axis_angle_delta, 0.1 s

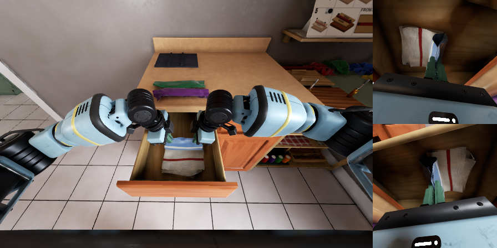R 496 -38 837, 16 24 -96, -99 0 -17, 3. L 493 67 843, 16 -24 -96, 98 -6 18, 3. Base. Head 0 49. Camera 210 0 1256, 66 0 -75, 0 -100 0

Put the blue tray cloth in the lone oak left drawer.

right position: -0.4 0.0 -0.3; rotation: -0.71 -0.71 0.00 0.7; gripper: 0.0
left position: -0.4 0.0 -0.3; rotation: 0.30 -0.92 0.25 0.2; gripper: 0.5
base: 0.0 0.0 0.0
head: 0.1 0.0
